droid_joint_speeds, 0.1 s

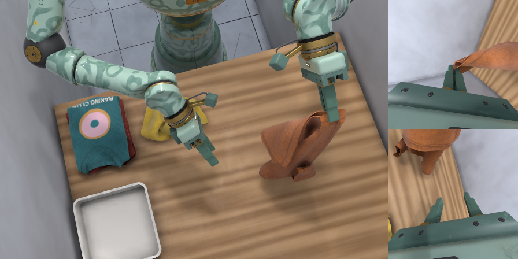R joints 36 30 -60 103 32 -60 -13, 514 -69 300, 68 37 -63, 69 -8 72, 50. L joints 41 16 -31 120 40 -119 -17, 543 158 528, 86 5 -51, -51 4 -86, 3. Torso joints 567. Base. Camera 697 -149 1302, -24 6 -97, 26 96 -1

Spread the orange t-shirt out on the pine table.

[0.00, 0.00, 0.00, 0.00, 0.00, 0.00, 0.00, 0.55, 0.00, 0.00, 0.00, 0.00, 0.00, 0.00, 0.00, 1.00, 0.000, 0.000, 0.000, 0.00]
